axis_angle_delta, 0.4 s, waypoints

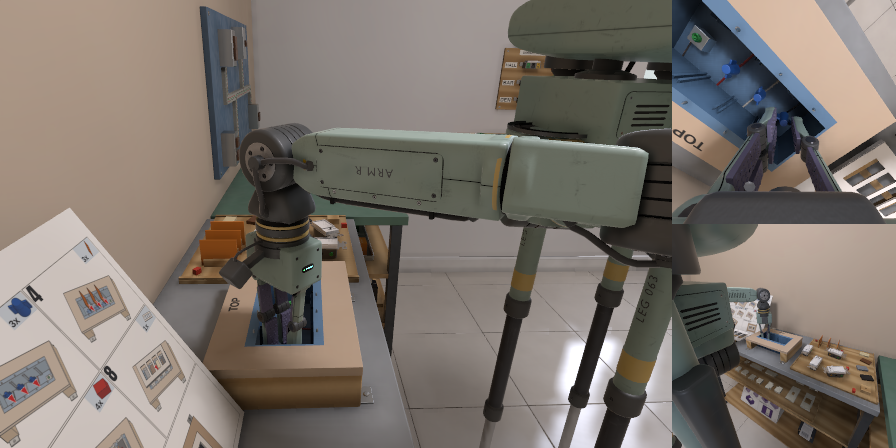R 647 83 54, 0 0 -100, -57 82 0, 19. Base. Camera 700 553 405, -23 -90 -37, -97 23 2

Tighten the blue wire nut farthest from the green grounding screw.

position: 0.0 0.0 -0.7; rotation: 0.00 0.00 1.00 43.0; gripper: 1.3
base: 0.0 0.0 0.0
